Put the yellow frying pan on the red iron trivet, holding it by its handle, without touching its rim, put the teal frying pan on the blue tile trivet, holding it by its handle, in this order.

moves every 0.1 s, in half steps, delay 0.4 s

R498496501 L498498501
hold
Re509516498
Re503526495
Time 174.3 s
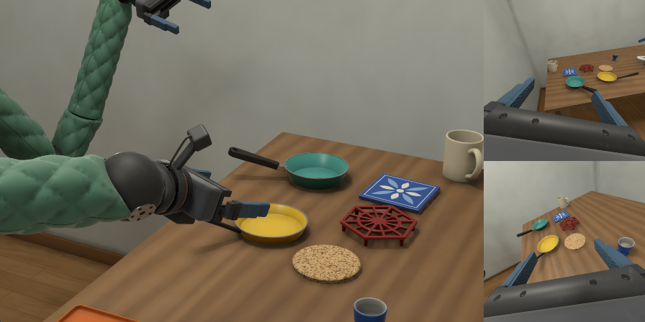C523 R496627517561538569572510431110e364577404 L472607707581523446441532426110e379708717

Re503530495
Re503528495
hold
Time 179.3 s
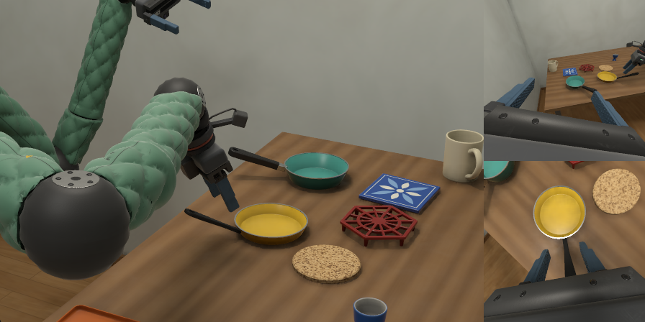C523 R491660576535592518545500411057e450600442 L471607707581523446441532426110e379708717

hold
hold
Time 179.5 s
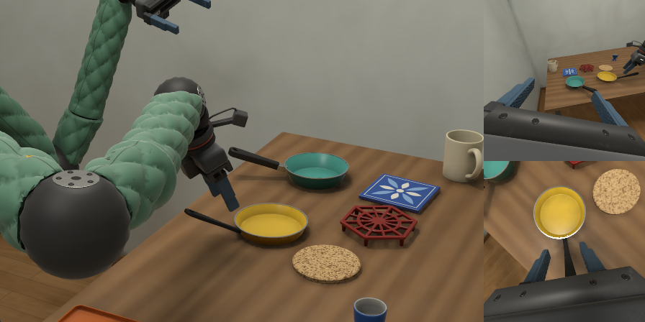C523 R491660576535592518545500411057e450600442 L471607707581523446441532426110e379708717

R500510502
R501526502
R505548503
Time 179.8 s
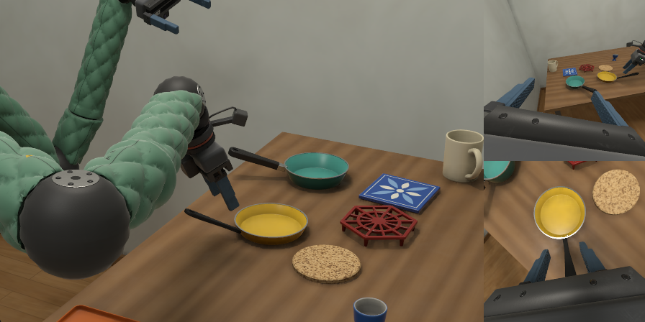C523 R491660576535592518545500411057e450599442 L471607707581523446441532426110e379708717

R507558506
R507560506e514524518
R505548505
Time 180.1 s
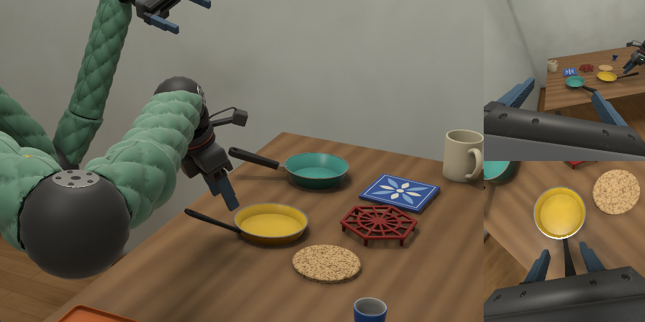C523 R491660576535592518545500411057e450600442 L471607707581523446441532426110e379708717

R503532503
R501518502
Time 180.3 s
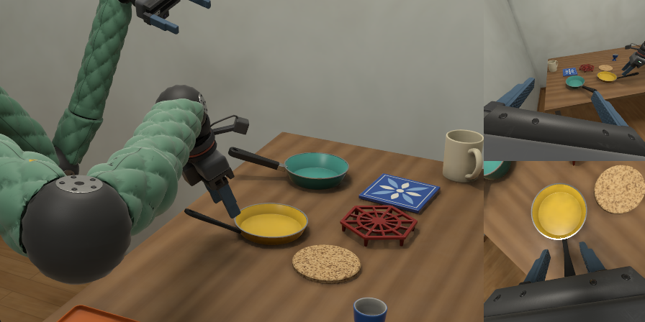C523 R492665576535592518545500411057e451602443 L471607707581523446441532426110e379708717

hold
R498500500
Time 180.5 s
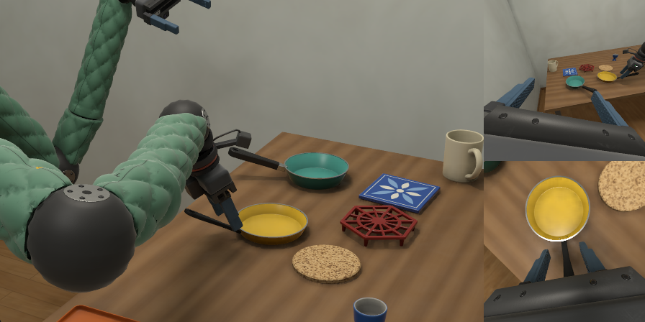C523 R493670576535592518545500411057e452605444 L471607707581523446441532426110e379708717

hold
R498498500500500500460
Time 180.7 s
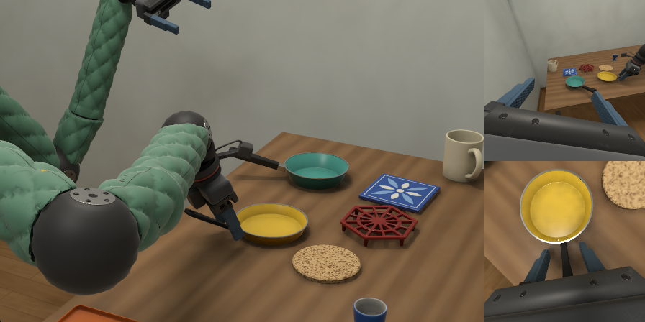C523 R494676577535592518545500411057e452606445 L472607707581524446441532426110e379708717

R498496501500500500460
R498496501500500500460
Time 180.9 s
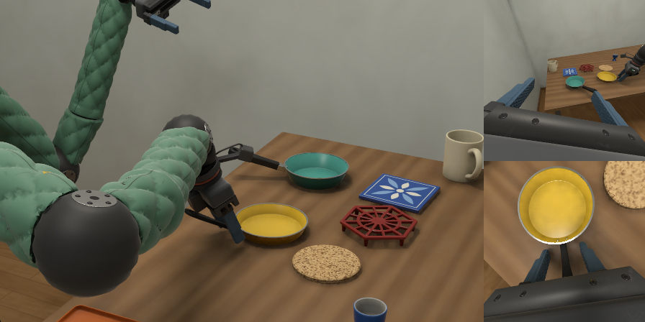C523 R494677577535592518545500411057e453607445 L471607707581523446441532426110e379708717

R498496501500500500460
R498498501500500500467
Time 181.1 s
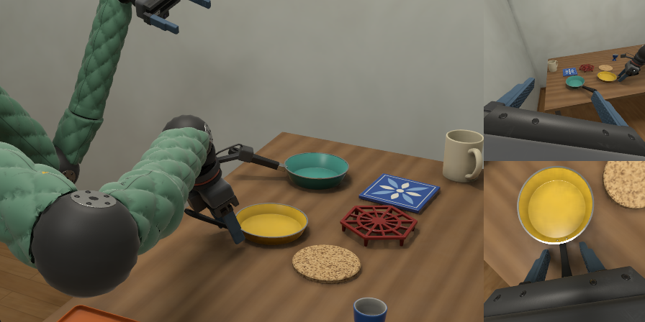C523 R494677577535592518545500411057e452607445 L471607707581523446441532426110e379708717

hold
hold
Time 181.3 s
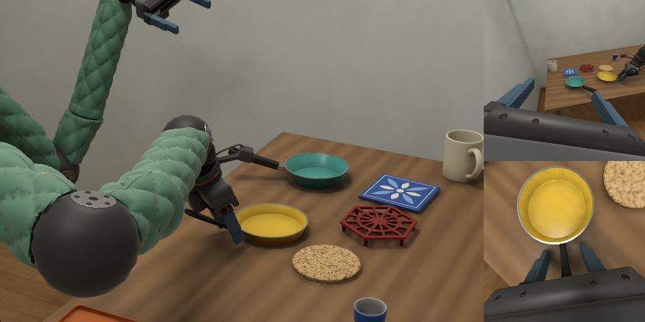C523 R494677577535592518545500411055e452607445 L471607707581523446441532426110e379708717

hold
R498492500
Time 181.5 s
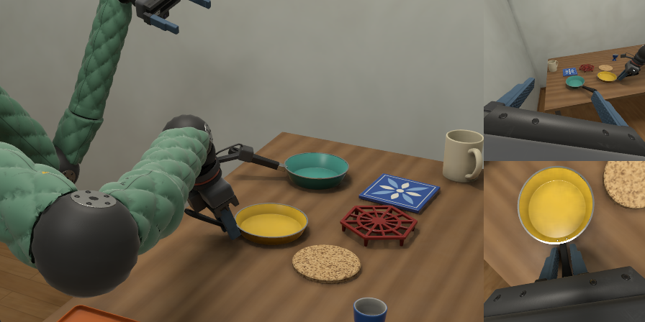C523 R494677577535592518545500411023e452607445 L471607707581523446441532426110e379708717

R498484500
R498468500
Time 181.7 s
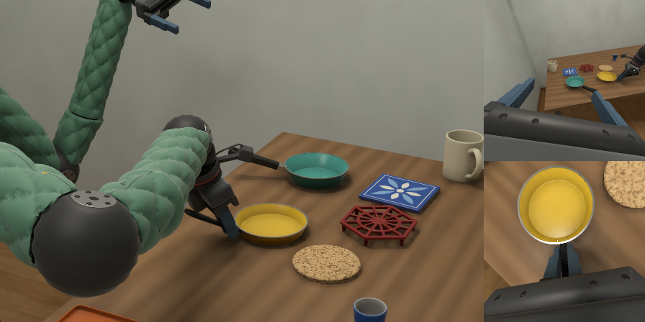C523 R494677577535592518546500411012e452607445 L471607707581523446441532426110e379708717

R498450501
R498442501
R498448501e503478505
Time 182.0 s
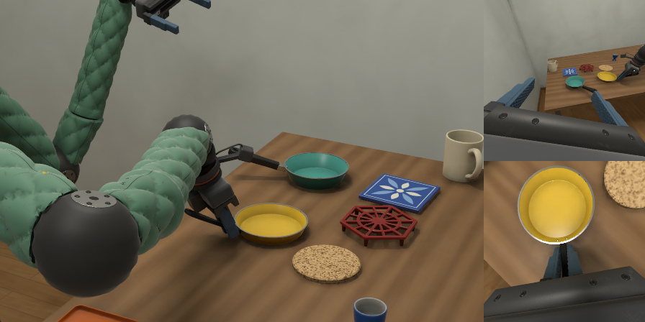C523 R494677577535592518546500411012e452607445 L471607707581523446441532426110e379708717

R498464501 L498498501
hold
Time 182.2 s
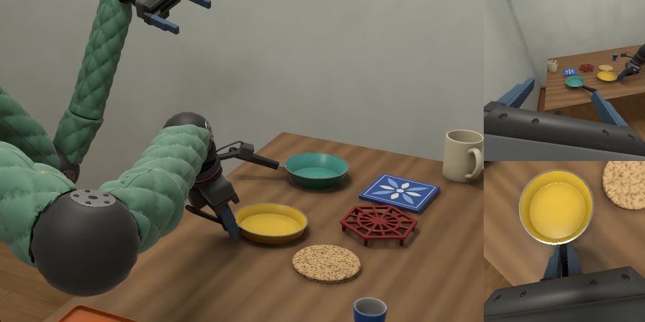C523 R494676577535592518546500411012e452606444 L472607707581523446441532426110e379708717

hold
hold
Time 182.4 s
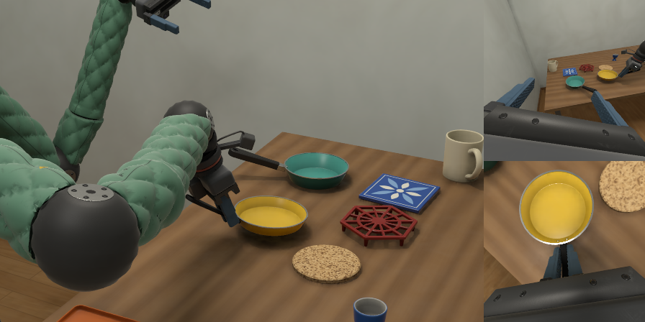C523 R494670577534593517545500411012e452604444 L472607707581523446441532426110e379708717

R498494501501500496500
R498492501
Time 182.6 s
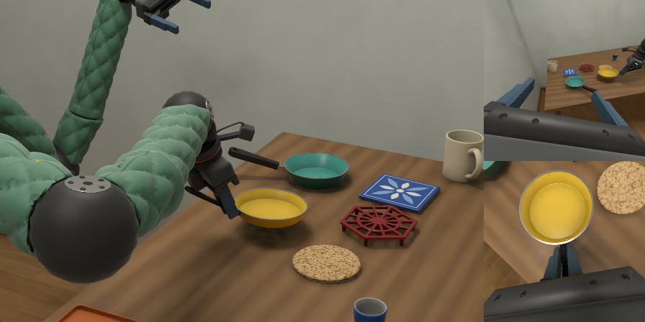C523 R494666577534593517545500411012e452602444 L471607707581523446441532426110e379708717

R504488501
R516484502
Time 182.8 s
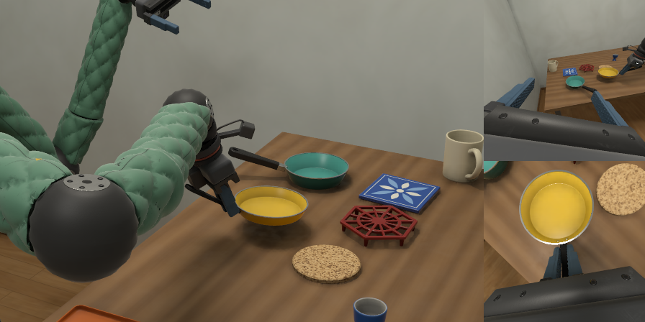C523 R494666577534593517545500411012e452602444 L472607707581523446441532426110e379708717

R533478500503500497500
R551476500
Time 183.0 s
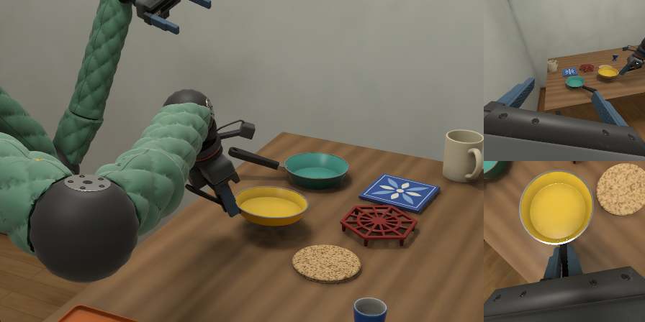C523 R494666577534592517545500411012e452602444 L472607707581523446441532426110e379708717

R572474499501500494500
R588474500e521490523
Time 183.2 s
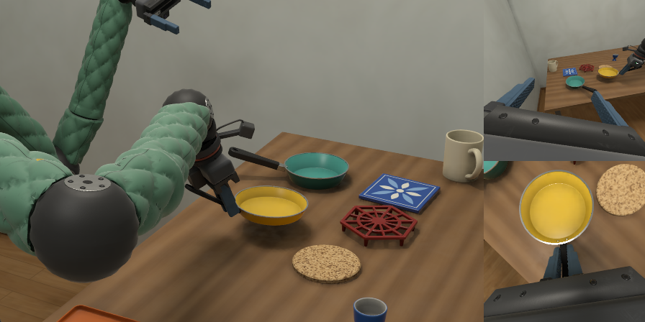C523 R494666577534592517545500411012e452602444 L472607707581523446441532426110e379708717

R603476500e526490531
R605482500503502495500e526498531
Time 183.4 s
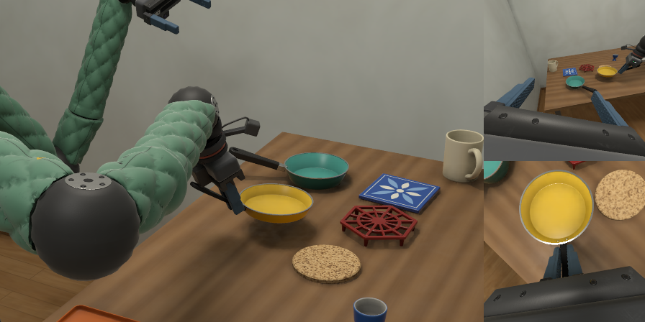C523 R496665577534592518546500411012e453601445 L472607707581523446441532426110e379708717

R603490500e527504533
R597498498e527508533
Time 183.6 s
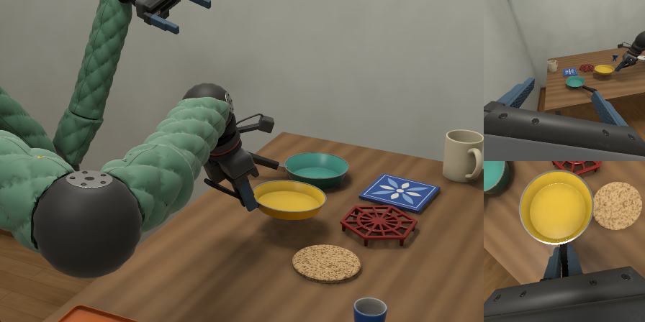C523 R504663577534592518546500411012e453601446 L472607707581523446441532426110e379708717

R582504499501500494500e528512537
R572512499e525510533
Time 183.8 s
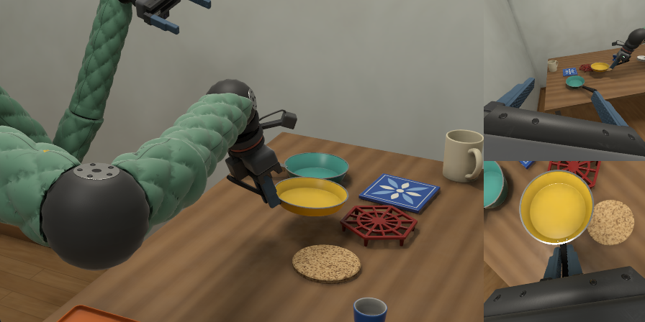C523 R515661577535592518546500411012e456599448 L472607707581524446441532426110e379708717

R553522500e523516532
R537530500e519522525
